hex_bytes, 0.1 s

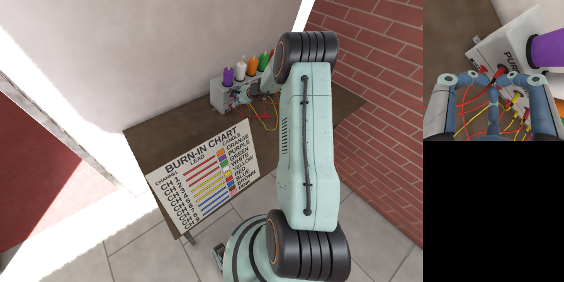R 133 623 747, -36 71 61, 55 -36 75, 14, tips 0 -17 132, 12 7 130, -13 7 131. Base. Head -28 54. Camera 749, 0 81 59, 100 0 0

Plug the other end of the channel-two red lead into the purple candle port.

7F07F4795800800800C4D8008227EC8008008008167F9802800800800800800
